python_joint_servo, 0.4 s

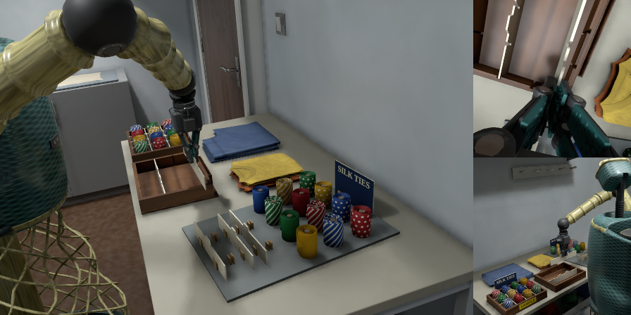R joints 118 22 61 120 107 62 -21, 570 51 143, -1 2 -100, 95 30 0, 2. Torso joints 636. Base. Camera 721 -1089 630, -1 91 -41, 100 -3 -9
arm.servo_j([2.063, 0.380, 1.069, 2.086, 1.860, 1.080, -0.359])
arm.gripper.move(0.002)
torso.move(0.636)
base.move(0.000, 0.000, 0.000)

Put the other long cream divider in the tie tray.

arm.servo_j([2.048, 0.216, 1.107, 2.094, 1.841, 1.017, -0.154])
arm.gripper.move(0.000)
